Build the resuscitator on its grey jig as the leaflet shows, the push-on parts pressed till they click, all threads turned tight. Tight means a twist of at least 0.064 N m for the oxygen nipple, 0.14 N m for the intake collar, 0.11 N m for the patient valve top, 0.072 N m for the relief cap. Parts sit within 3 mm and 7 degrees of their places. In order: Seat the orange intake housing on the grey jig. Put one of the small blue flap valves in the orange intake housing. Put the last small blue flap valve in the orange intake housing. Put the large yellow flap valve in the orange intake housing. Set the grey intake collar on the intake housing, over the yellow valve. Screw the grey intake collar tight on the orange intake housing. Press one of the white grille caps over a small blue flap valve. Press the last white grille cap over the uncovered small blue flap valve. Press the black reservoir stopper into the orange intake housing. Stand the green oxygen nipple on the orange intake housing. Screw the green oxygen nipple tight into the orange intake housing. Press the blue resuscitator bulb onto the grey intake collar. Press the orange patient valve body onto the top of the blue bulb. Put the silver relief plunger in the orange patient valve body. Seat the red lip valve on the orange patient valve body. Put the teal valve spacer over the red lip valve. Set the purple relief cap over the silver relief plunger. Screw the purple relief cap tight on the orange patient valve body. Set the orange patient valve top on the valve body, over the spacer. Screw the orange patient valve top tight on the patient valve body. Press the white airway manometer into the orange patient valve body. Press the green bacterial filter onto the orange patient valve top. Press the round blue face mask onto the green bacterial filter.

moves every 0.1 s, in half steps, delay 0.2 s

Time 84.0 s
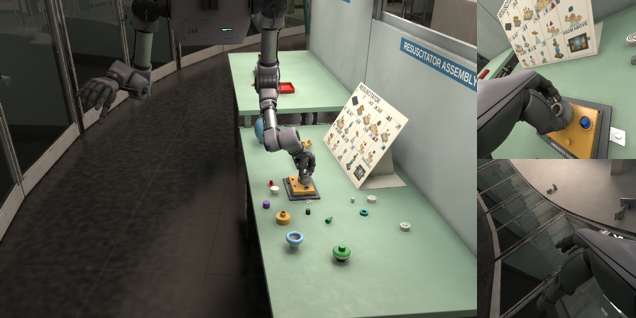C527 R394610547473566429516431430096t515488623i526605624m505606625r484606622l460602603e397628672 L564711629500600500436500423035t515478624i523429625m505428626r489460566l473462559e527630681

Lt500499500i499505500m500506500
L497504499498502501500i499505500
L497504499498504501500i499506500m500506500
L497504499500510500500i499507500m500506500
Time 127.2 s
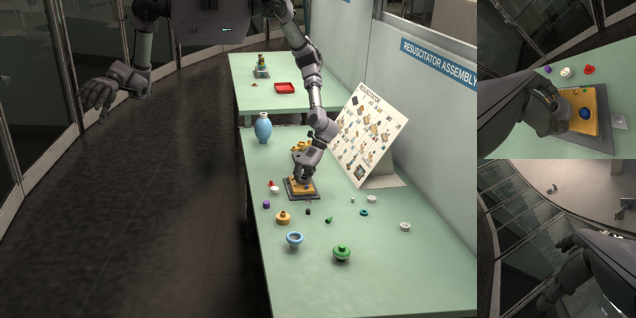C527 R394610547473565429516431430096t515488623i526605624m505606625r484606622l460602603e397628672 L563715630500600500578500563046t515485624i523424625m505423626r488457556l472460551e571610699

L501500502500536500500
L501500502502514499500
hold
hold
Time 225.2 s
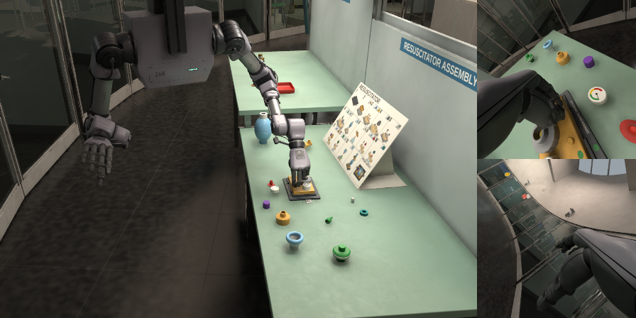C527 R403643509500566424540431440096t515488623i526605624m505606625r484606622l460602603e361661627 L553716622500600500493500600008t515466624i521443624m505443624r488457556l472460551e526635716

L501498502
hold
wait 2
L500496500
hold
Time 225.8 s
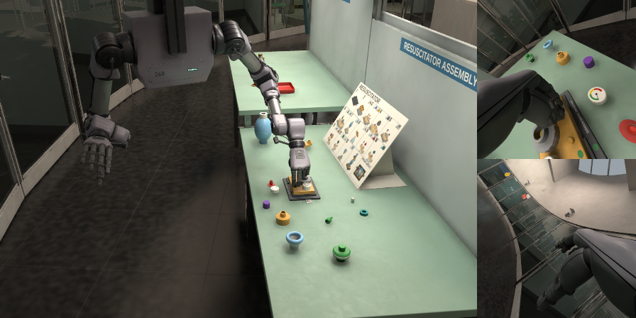C527 R403643509500565424540431440096t515488623i526605624m505606625r484606622l460602603e361661627 L553716622500600500493500600008t515465624i521443625m505442624r488457556l472460551e527635716

Lt507459477m500521489
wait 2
Lt503477491i499511496m500511495
Lt499500500i500500501m500500499
Lt500501500i500499500m500499500
L501498502
Lt500500499i500500499m500499500
Li500500499
Lt500504499i500496499m500496499
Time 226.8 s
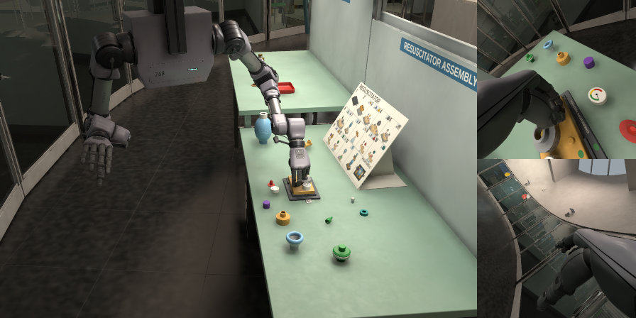C527 R403643509500565424540431440096t515488623i526605624m505606625r484606622l460602603e361660627 L553715622500600500493500600013t515468625i522440625m505440625r488457556l472460551e527634716

L500500500t500508500i501491500m500491500r500502505l500501504
Lt500506500i501490500r500501505
Li500495501m500496501r500501505l500501504
L500498500t500500501i500500501r500501505l500501504
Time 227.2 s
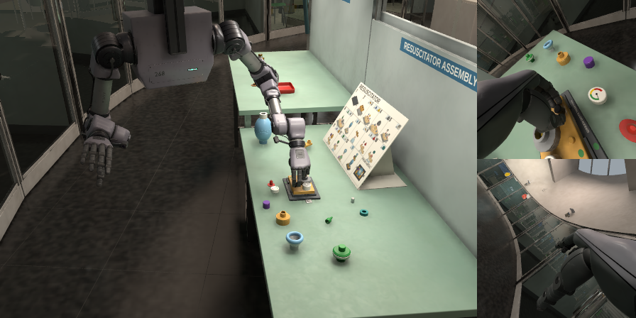C527 R403643509500566424540431440096t515488623i526605624m505606625r484606622l460602603e361660627 L553715623500600500493500600024t515473624i522434625m505434625r488458558l472461553e527634716

L500494500t500499500m500501500r500501505l500501504
L500488500i500502500l500501503
L500480500
L500476500
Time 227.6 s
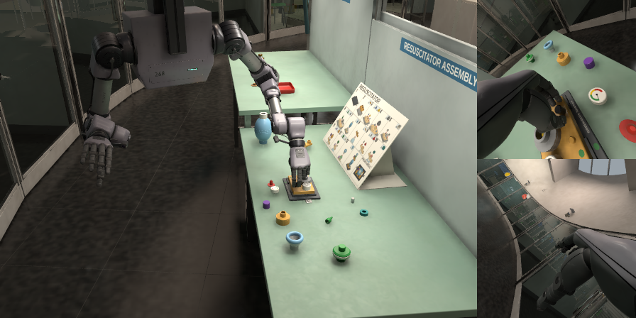C527 R403643509500566424540431440096t515488623i526605624m505606625r484606622l460602603e361660627 L553714622500600500493500600027t515474624i522432626m505432625r489460565l473462558e527634717

L501476502l500500501
L500482500
L500492500
hold
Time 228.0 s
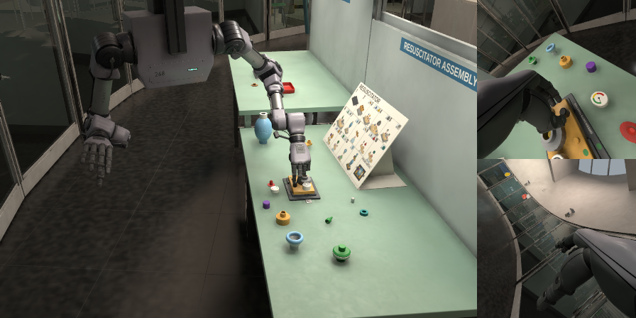C527 R403643509500566424540431440096t515488623i526605624m505606625r484606622l460602603e361660627 L553709623500600500493500600026t515474624i522433626m505432625r489460566l473462559e532629718

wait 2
Lt500501501i500498501m500501500
Lt500509502i501489502m500509494
Lt500523502i502476502m500522477
Lt500532499i503469499m500522461
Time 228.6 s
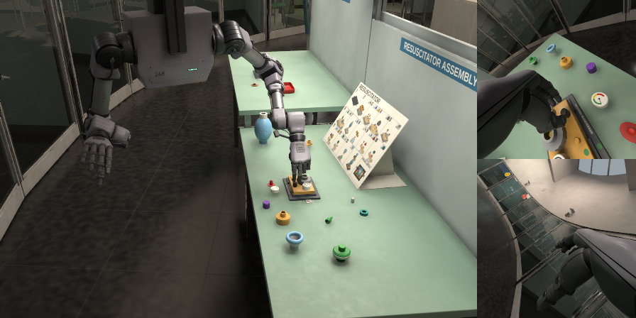C527 R403643509500566424540431440096t515488623i526605624m505606625r484606622l460602603e361660627 L553709623500600500493500600027t515474624i522431626m505433625r489460566l473462560e533627718

Lt501529497i503474497m500513459
Lm500503477
Lt500508498m500502491
Lm500500495
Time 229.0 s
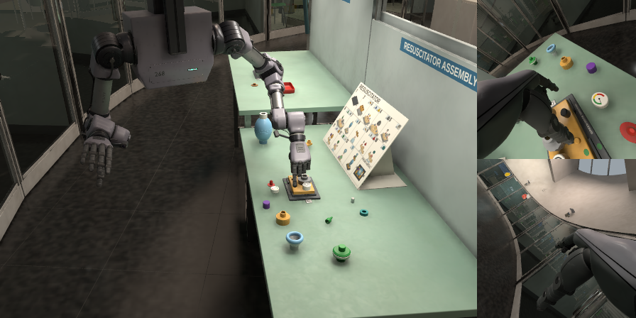C527 R403643509500566424540431440096t515488623i526605624m505606625r484606622l460602603e361660627 L553709623500600500493500600065t515507624i526398626m505456582r489460566l473462560e533627718

hold
Lt500501500
L501500497498498501500t500493501i500503500
L508500490498494504500t500489502i499506501
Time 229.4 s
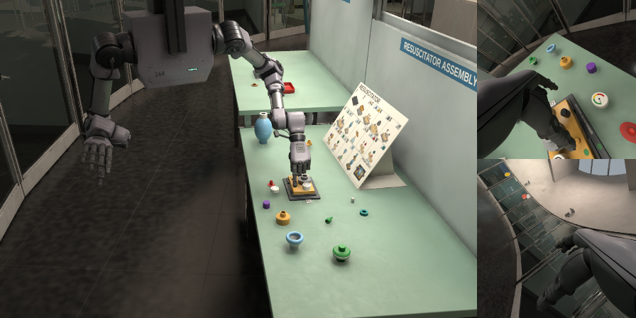C527 R403643509500566424540431440096t515488623i526605624m505606625r484606622l460602603e361660627 L553709623500600500493500600070t515512623i526397625m505456575r489460566l473462560e533627718

L514500481496490509500t500486501i499508500
L522500474496484512500t500488500i499506499
L526500469494480513500t500490500
L529502463492476517500t500490500i500505499
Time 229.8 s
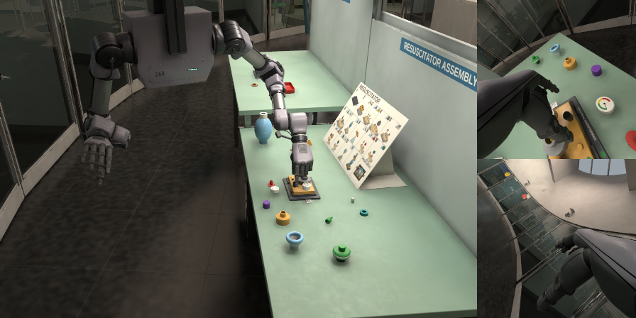C527 R403643509500566424540431440096t515488623i526605624m505606625r484606622l460602603e361660627 L555709620495600498488502599053t515500625i525406627m505456574r489460566l473462560e534629717

L531502459491474520500t500490500i499507500
L534502457491474520500t500489500i499510500
L533504458490474518500t500490500i499511500
L533506458491472520500t500492500i499511500
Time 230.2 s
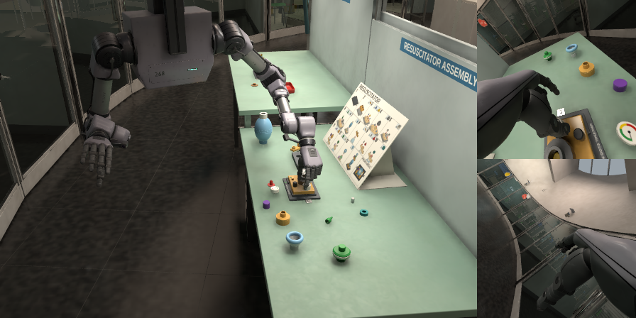C527 R403643509500565424540431440096t515488623i526605624m505606625r484606622l460602603e361661627 L561709611483598490469504595037t515487625i524413626m505456574r489460566l473462560e535634711

L533506458491472520500t500501500i499511500
L533506458492472517500t500500499i500505500
L534506460492472517500t500501500
L533508458491472520500t501487498i499512497m500500498r500500499l500500499
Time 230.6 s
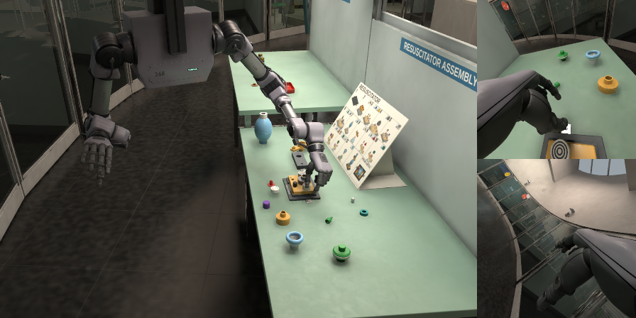C527 R403643509500565424540431440096t515488623i526605624m505606625r484606622l460602603e361661627 L568710601471593479450504586024t515481625i523427626m505456574r489460566l473462560e534641703

L531508459491474520500t500500501i500502500m500501500r500501500l500501500
L532510461490474518500t500499500i500502500m500500501
L532514461490472518500i500495501m500500501r500500501
L530516462492474517500
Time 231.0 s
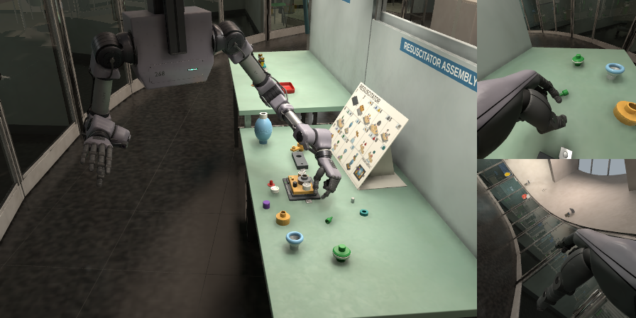C527 R403643509500565424540431440096t515488623i526605624m505606625r484606622l460602603e361661627 L574712591463586466432500574016t515476624i522433625m505457574r489460565l473463559e533647693

L529518463493474519500t500501500i500498500l500499500
L525518468494476516500
L519520474494480513500
L513522483495484510500
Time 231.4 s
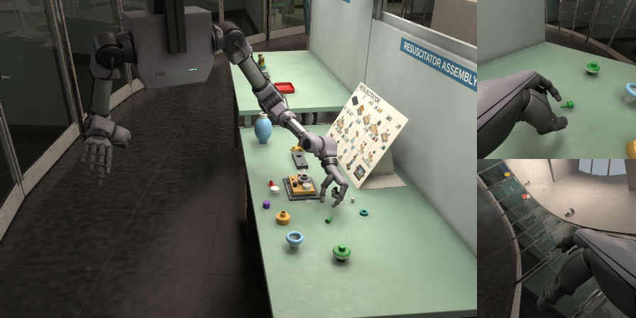C527 R403643509500565424540431440096t515488623i526605624m505606625r484606622l460602603e361661627 L581715582459578453420494559020t515478624i523430625m505456574r489460566l473463560e532652683

L511520488496486509500
L506518494497488507500
L503514498498492504500
hold
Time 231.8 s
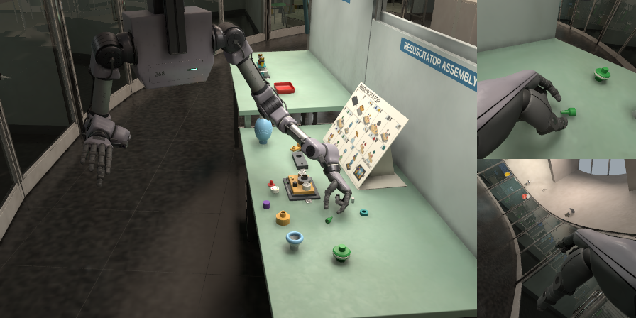C527 R403643509500565424540431440096t515488623i526605624m505606625r484606622l460602603e361661627 L584719578459573445414489550020t515478624i523429625m505456574r489460566l473462560e531654675

L500502500
hold
hold
hold
hold
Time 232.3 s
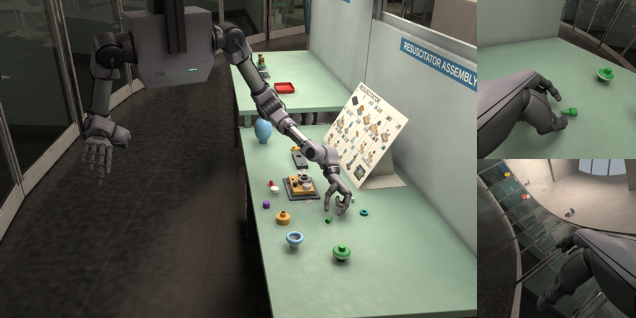C527 R403643509500566424540431440096t515488623i526605624m505606625r484606622l460602603e361660627 L584721578459572444413488547020t515478624i523429625m505456574r489460566l473462560e530655674

hold
L489510483t500496500i500503500
L480518468500502500500t500495500i500504500
L479518466t500495500i500504500
L485516476500502500500t500496500i500504500
L494512490t500496500i500504500
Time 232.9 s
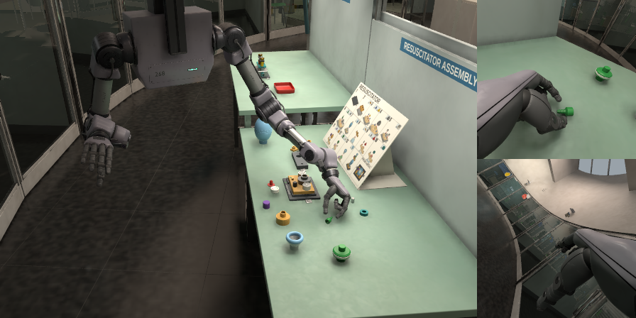C527 R403643509500566424540431440096t515488623i526605624m505606625r484606622l460602603e361661627 L582723575459572444413488548016t515475624i522432625m505456574r489460566l473462560e528656670

L498508497t500496500i500504500
L502504499t500496500i500504500
Lt500496500i500504500
Lt500496500i500505500
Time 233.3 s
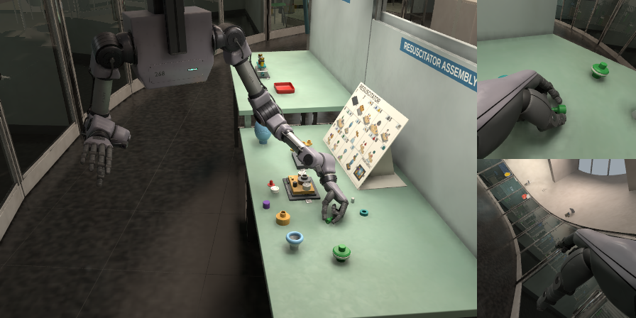C527 R403643509500566424540431440096t515488623i526605624m505606625r484606622l460602603e361660627 L579725572458572444414488549009t515470624i522436625m505456574r489460566l473462560e526658666

Lt500499500i500502500
Lt500495498i499505498m500500499r500500499l500500499
L500498500t501490496i499509496m500500497r500500497l500500497
L500494500t501488496i499510496
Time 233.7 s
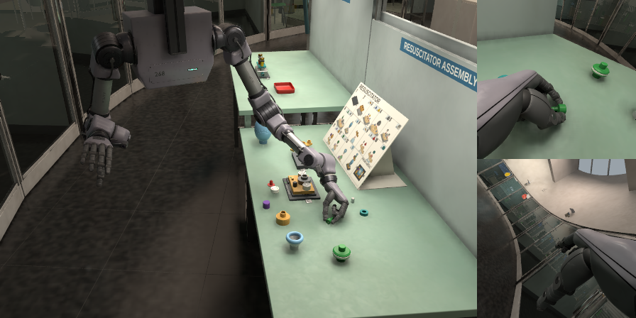C527 R403643509500566424540431440096t515488623i526605624m505606625r484606622l460602603e361660627 L580725571458572444414488549006t515469625i522439626m505456574r489460566l473462560e526658666

L500484500499502498500m500500497r500500497
L500476500500506496500i499510497m500500497r500500497l500500498
L500482500498510489500t503490498m500500497l500500498
L500492500496516483500m500500497r500500497l500500498
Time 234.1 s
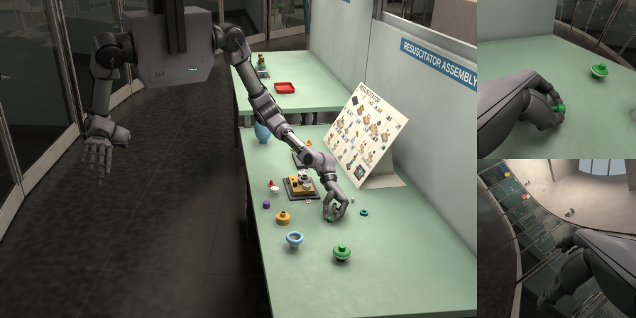C527 R403643509500566424540431440096t515488623i526605624m505606625r484606622l460602603e361660627 L580724571459572444414489549004t514467624i522440625m505456571r489460563l473462557e527657667

L497498499496520479500m500500497r500500497l500500498
L497498499496524474500
L497498499494524473500t503489497m500500497r500499497l500499498
L500498500496524474500
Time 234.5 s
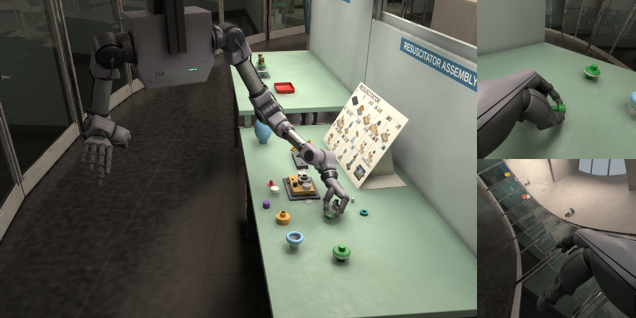C527 R403643509500566424540431440096t515488623i526605624m505606625r484606622l460602603e361660627 L580721571461576447419500559004t514467624i522440625m505456567r489460559l473462555e528657669

L500498500496524474500m500500497l500499498
L499498498496524474500m500499498r500499499
L497500499496524474500
L498498501494526473500t504489497m500499499r500498499l500499499
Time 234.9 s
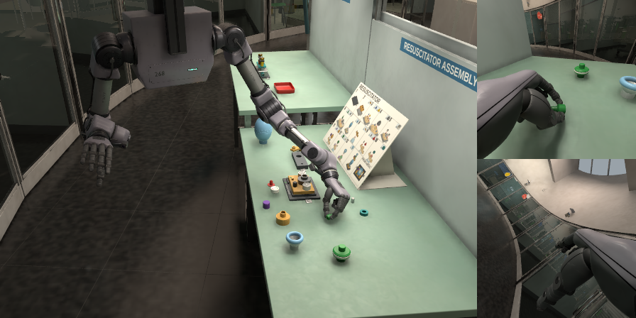C527 R403643509500566424540431440096t515488623i526605624m505606625r484606622l460602603e361660627 L579721572468581451433518572004t514467624i522440625m505456564r488459557l473461552e530656670

L500498500494526473500
L500498500496524474500
L499498498496524474500
L498500501494526473500
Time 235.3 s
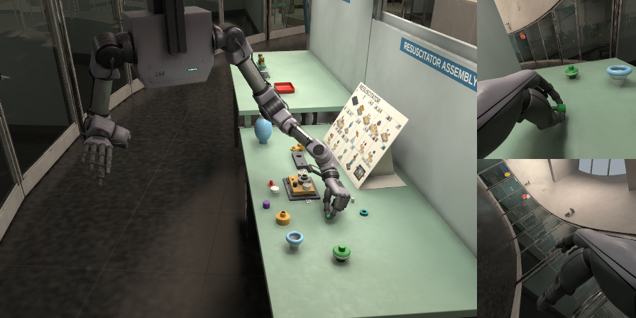C527 R403643509500566424540431440096t515488623i526605624m505606625r484606622l460602603e361660627 L579721572476585453453532582005t515467624i522440625m505455563r488457556l472460551e533654670

L498500501496524474500
L498500501496524474500
L498500501494526473500
L500500500494526473500
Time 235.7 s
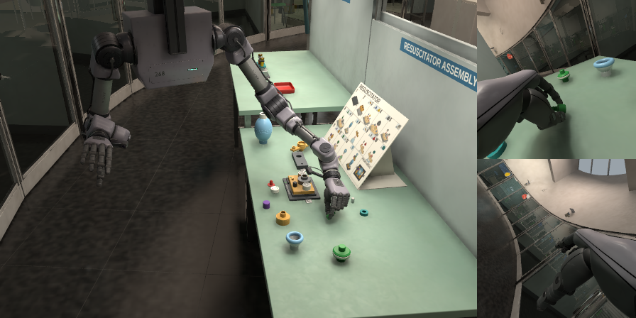C527 R403643509500566424540431440096t515488623i526605624m505606625r484606622l460602603e361660627 L579721572485587454476542587005t515467624i522440625m505455563r488457555l472460551e536652669

L500500500496524474500
L497500499496524474500
L497500499496524474500
L498500501496524474500
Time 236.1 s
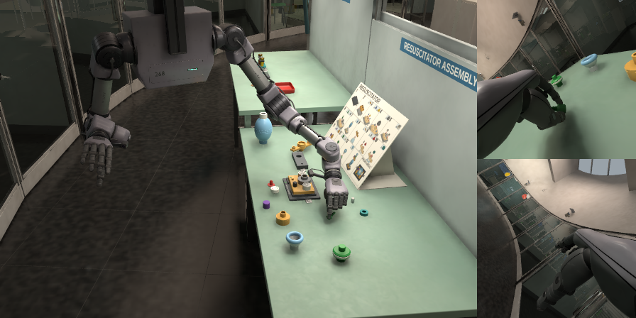C527 R403643509500566424540431440096t515488623i526605624m505606625r484606622l460602603e361660627 L580721572494588452503548588005t515467624i522440625m505455563r488457555l472460551e538651668

L500500500496524474500
L499500503496524474500
L498500501496524474500
L500500500496526472500
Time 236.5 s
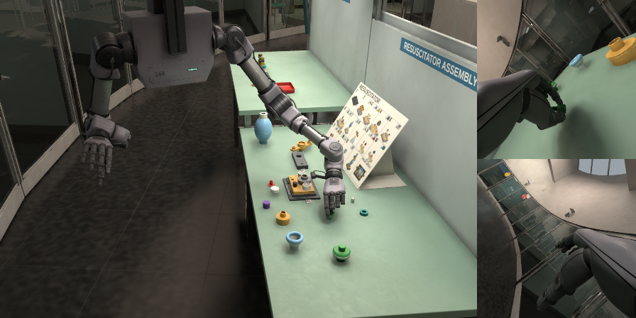C527 R403643509500566424540431440096t515488623i526605624m505606625r484606622l460602603e361660627 L579721571503586449528548583005t515467624i522440625m505455563r488457555l472460551e539650665

L500500500497524473500
L499502503496524474500
L499502503496524474500
L500500500496524474500
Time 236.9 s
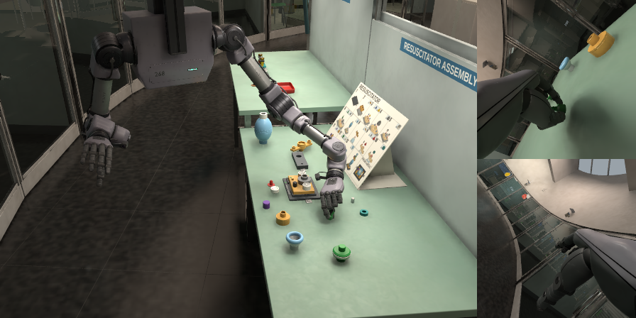C527 R403643509500565424540431440096t515488623i526605624m505606625r484606622l460602603e361660627 L580721571510583445553542574005t515467624i522440625m505455563r488457555l472460551e540650663

L500500500496524474500
L498502501496524474500
L498502501497522476500
L500502500497518481500
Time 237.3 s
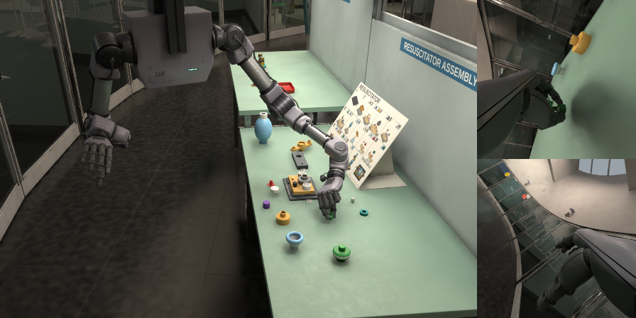C527 R403643509500565424540431440096t515488623i526605624m505606625r484606622l460602603e361660627 L580721572516578440573532561005t515467624i522440625m505455563r488457555l472460551e541649661

L500500500498514485500
L498502501497512488500
L498504501499508491500
L500506500498506494500
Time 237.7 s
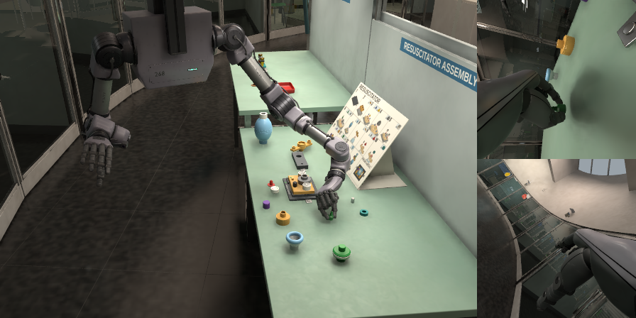C527 R403643509500565424540431440096t515488623i526605624m505606625r484606622l460602603e361660627 L580721572519574435585521549005t515467624i522440625m505455563r488457555l472460551e542649660

hold
hold
hold
hold
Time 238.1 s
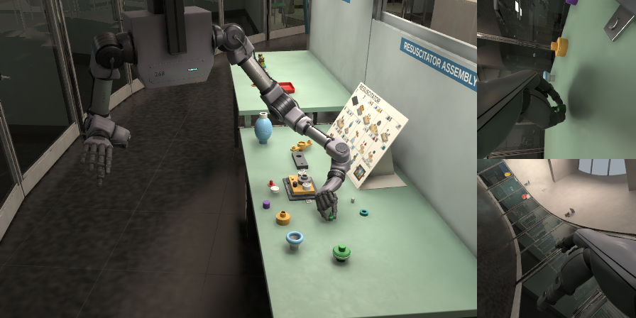C527 R403643509500565424540431440096t515488623i526605624m505606625r484606622l460602603e361660627 L580722572519572433588518544005t515467624i522440625m505455563r488457555l472460551e542649659

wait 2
L500508500501500497500
L500514500
L500512500501500497500
L500508500
L501506502
